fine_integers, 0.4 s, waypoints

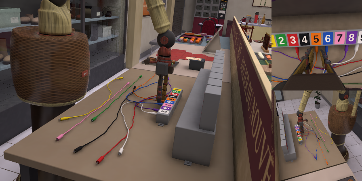R 605 9 44, 0 0 -100, 0 -100 0, 24. Base. Camera 839 -1136 486, -28 90 -34, 94 32 7
60536,896,4386,-31404,-8,-66,2406,0,0,0

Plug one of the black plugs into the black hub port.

60697,906,4502,-31403,-7,-46,2559,-8,1,0
